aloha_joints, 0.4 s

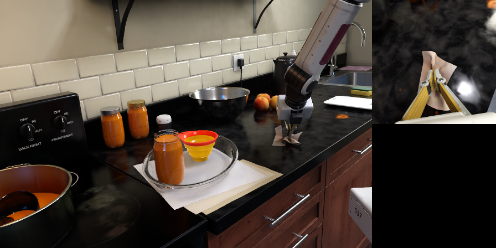R joints 48 13 137 -87 25 -56, 235 -407 23, -2 -60 -80, -100 3 0, 2. Camera 509 653 409, 7 -95 -30, -100 -5 -7
[0.832, 0.234, 2.394, -1.518, 0.429, -0.970, 0.02]

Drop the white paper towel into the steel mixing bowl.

[0.776, 0.182, 2.240, -1.094, 0.515, -1.393, 0.04]
